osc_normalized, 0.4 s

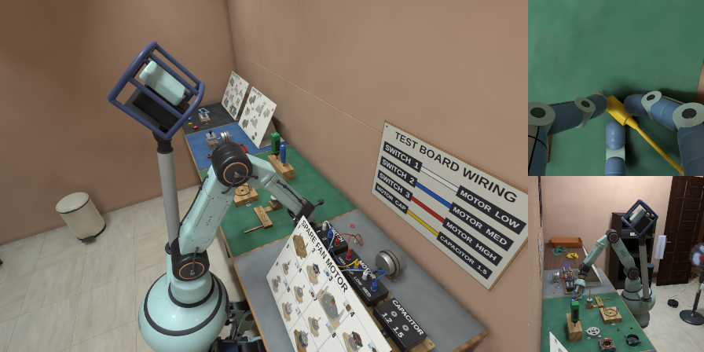R 450 164 17, 27 58 -77, -26 -73 -64, 18, tips 0 -18 145, 15 8 144, -14 8 144. Base. Camera 101 -639 899, 18 78 -59, 95 -29 -9

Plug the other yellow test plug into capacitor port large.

[0.000, 0.000, 0.000, 0.000, 0.000, 0.000, 1.00, 0.000, 0.029, -0.005, -0.040, -0.023, -0.021, 0.037, -0.023, -0.013, 0.000, 0.000, 0.000]
